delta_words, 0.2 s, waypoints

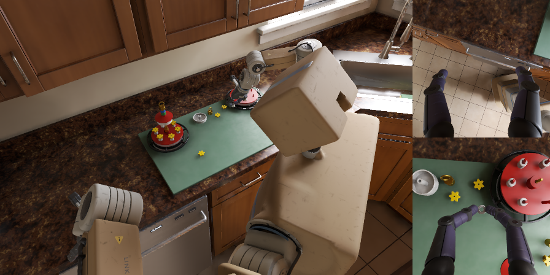R 99 832 1072, -24 89 39, 85 0 53, 13, tips 0 -14 146, 0 15 147. L -292 622 304, -37 88 30, 63 0 78, 126, tips 0 75 146, 0 -74 147. Base. Camera 917, -3 70 71, 100 4 0

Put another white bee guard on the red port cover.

R right 37 up 7 away 48 cw 2 close 13t500504498i500494498 L right 0 B500500500
